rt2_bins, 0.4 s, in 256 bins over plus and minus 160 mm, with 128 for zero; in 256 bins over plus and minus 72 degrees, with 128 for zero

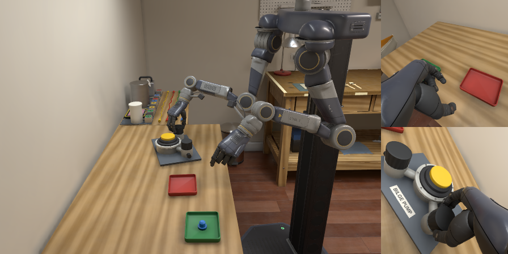R 521 -227 76, 0 0 -100, 84 55 -1, 43, tips 15 17 124, 24 75 126, 6 75 125, -10 41 58, -21 39 53. L 420 253 145, 33 -33 -88, -70 -71 0, 29, tips 15 -16 125, 15 -77 125, 6 -43 75, -10 -40 66, -21 -39 59. Base. Camera 630 1219 692, -11 -92 -39, -99 13 -3

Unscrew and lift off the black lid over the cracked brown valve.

0 128 129 129 128 128 219 180 128 129 128 128 128 128 128 128 128 127 130 126 128 129 127 128 128 128 128 128 128 179 128 128 128 128 128 128 128 128 128 128 128 128 128 128 128 128 128 128
